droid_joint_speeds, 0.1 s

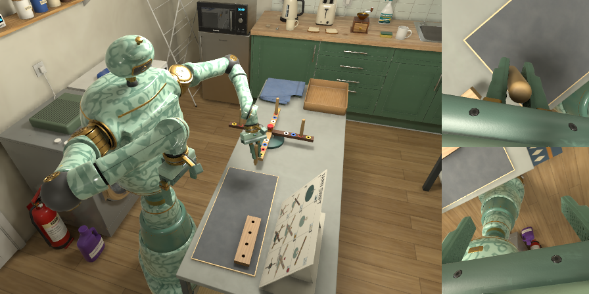R joints 119 48 -93 113 -110 123 -157, 370 -225 442, 0 0 -100, 0 -100 0, 110. L joints 62 78 -88 123 78 -54 27, 376 295 163, 33 -25 -91, -61 -79 -1, 17. Torso joints 468. Base. Camera 809 -682 1127, -41 64 -65, 86 52 -3

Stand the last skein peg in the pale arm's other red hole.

[0.00, 0.00, 0.00, 0.00, 0.00, 0.00, 0.00, 0.00, -0.14, 0.61, -0.01, -0.17, 0.55, 0.46, -1.15, 1.00, 0.000, 0.000, 0.000, 0.00]
